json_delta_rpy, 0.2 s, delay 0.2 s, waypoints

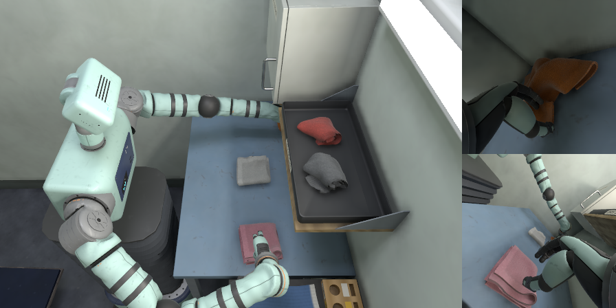R 524 -202 126, -1 27 -96, -4 96 27, 40, tips 13 13 104, 18 65 105, 3 66 105. L 697 429 30, 2 4 -100, -50 -86 -4, 37, tips 12 -14 104, 18 -64 105, 3 -64 105. Base. Camera 464 -589 1072, -2 63 -77, 100 0 -2

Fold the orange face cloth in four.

{"right": {"position": {"x": -0.1, "y": 0.2, "z": -0.6}, "grip": 0.50, "thumb": {"thumb_x": -0.2, "thumb_y": -0.3, "thumb_z": 0.0}, "index": {"index_x": 0.0, "index_y": 0.6, "index_z": -0.2}, "middle": {"middle_x": 0.0, "middle_y": -0.1, "middle_z": 0.0}}, "left": {"position": {"x": 1.5, "y": 1.7, "z": 0.0}, "rotation": {"roll": 0.7, "pitch": -0.3, "yaw": 0.0}, "thumb": {"thumb_x": -0.1, "thumb_y": 0.2, "thumb_z": 0.0}, "index": {"index_x": 0.1, "index_y": -0.2, "index_z": 0.2}, "middle": {"middle_x": 0.0, "middle_y": -0.1, "middle_z": -0.3}}, "base": {"forward": 0.6, "left": 0.0, "turn_left": 0.0}}
